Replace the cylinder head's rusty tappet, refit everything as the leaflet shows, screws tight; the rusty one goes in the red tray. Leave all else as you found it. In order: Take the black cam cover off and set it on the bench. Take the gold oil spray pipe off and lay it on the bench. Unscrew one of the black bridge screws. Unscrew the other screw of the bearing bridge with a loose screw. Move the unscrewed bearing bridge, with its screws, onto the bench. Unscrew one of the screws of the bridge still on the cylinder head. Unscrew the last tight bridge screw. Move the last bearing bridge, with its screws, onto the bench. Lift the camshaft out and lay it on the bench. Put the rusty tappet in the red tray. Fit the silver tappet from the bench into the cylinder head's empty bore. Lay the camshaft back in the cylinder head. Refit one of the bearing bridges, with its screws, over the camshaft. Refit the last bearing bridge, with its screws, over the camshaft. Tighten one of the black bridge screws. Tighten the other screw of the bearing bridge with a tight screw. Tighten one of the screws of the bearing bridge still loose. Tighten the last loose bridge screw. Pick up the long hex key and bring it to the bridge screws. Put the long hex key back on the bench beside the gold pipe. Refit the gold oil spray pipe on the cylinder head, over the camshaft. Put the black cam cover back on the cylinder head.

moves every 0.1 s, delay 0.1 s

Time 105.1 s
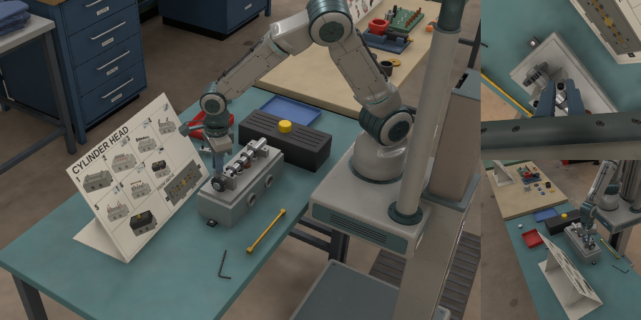C538 R487749562500600500463500593014e556632552

hold
hold
hold
hold
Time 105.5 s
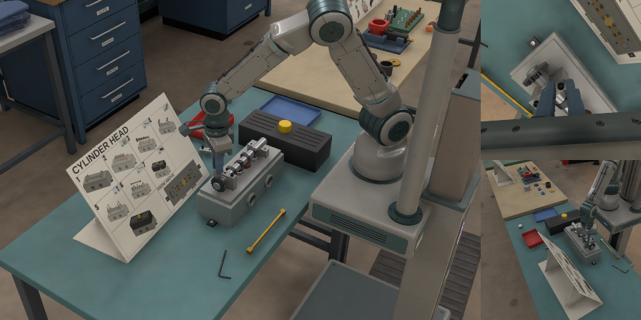C538 R487749562500600500463500593014e556632552

hold
R501499500
R501498500500500500508
hold
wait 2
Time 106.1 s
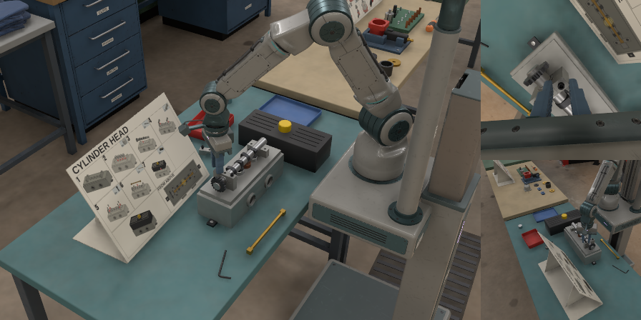C538 R487748562500600500463500593022e556632552

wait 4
R502500501
hold
hold
hold
R501500501500475500478
R501500501500450500500
R501500501499442501500
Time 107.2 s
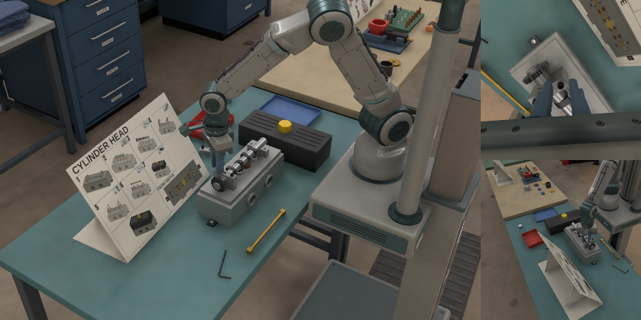C538 R487748562500600500450500586018e556632554

R501500501499442501500
R501500501500441500500
R501500501500441500500
R501500501500442500500
